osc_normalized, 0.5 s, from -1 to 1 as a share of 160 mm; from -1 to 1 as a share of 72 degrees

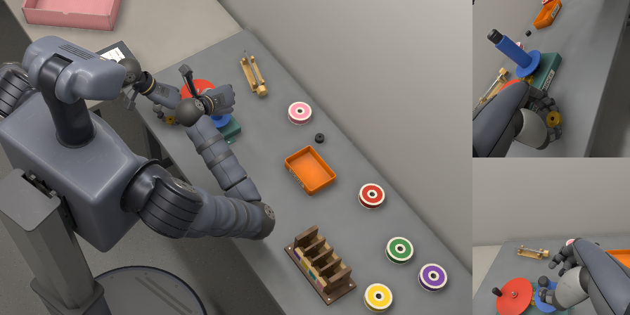R 517 35 208, 37 56 -74, 83 -55 -1, 21, tips 15 22 124, 15 72 125, 6 44 74, -10 40 66, -21 39 60. L 467 173 20, 0 0 -100, -53 85 0, 20, tips 14 -29 124, 23 -65 125, 6 -64 125, -10 -43 56, -22 -42 51. Base. Camera -386 -749 1732, 43 33 -84, 62 -79 0

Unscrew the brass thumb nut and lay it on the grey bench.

[0.000, 0.000, 0.000, 0.000, 0.000, 0.000, 0.56, 0.000, 0.000, 0.000, 0.000, 0.000, 0.000, 0.000, 0.000, 0.000, 0.000, 0.000, 0.000, 0.000, 0.000, 0.000, -0.003, -0.001, -0.004, 0.000, 0.000, 0.000, 0.50, -0.006, 0.116, 0.032, 0.004, -0.058, 0.013, 0.002, -0.064, 0.020, 0.000, 0.000, 0.000, 0.000, 0.000, 0.000, 0.000, 0.000, 0.000]
